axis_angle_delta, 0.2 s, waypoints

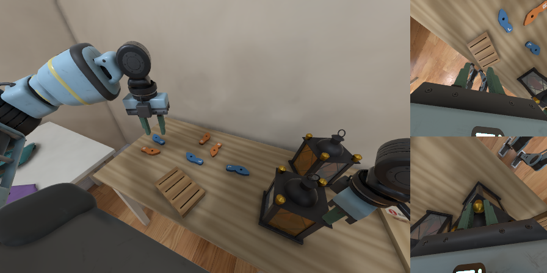R 430 -219 203, 0 -1 -100, -73 68 -1, 24. L 440 324 312, -1 0 -100, 44 -90 0, 38. Base. Head 23 40. Camera 172 33 592, 70 30 -65, 39 -92 0

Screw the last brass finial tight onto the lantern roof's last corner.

right position: 0.0 0.0 -0.4; rotation: 0.75 -0.66 -0.10 0.1; gripper: 0.0
left position: -0.1 0.0 0.0
base: 0.0 0.0 0.0
